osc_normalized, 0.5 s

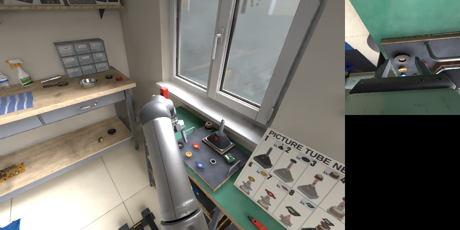R 481 -320 43, -53 0 -85, 0 -100 0, 68. Camera 3 97 681, 65 -50 -57, -61 -80 0

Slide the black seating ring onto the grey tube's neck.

[0.000, 0.001, -0.002, 0.000, 0.000, 0.000, 0.38]
